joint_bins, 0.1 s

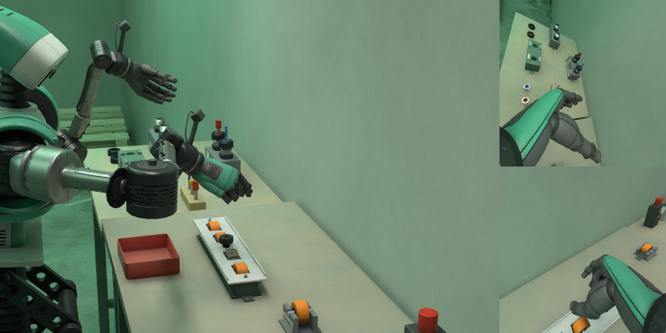R joints 93 41 -91 122 35 -81 151, 526 -28 193, 47 57 -68, 69 -71 -12, 34, tips 15 12 125, 15 79 125, 6 44 74, -10 40 66, -22 39 60. L joints 32 47 17 140 35 -114 132, 444 361 375, 90 -29 -34, -12 -89 43, 96, tips 15 12 123, 21 -106 124, 4 -106 125, -13 -107 122, -28 -104 102. Torso joints 285. Base. Camera 89 -1733 796, 25 92 -30, 96 -26 1

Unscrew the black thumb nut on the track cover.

133 120 127 120 142 117 125 76 128 130 128 128 126 128 128 128 128 128 128 128 128 128 128 128 128 128 128 128 128 128 255 128 128 128 128 128 128 128 128 128 128 128 128 128 128 128 128 128 128 128
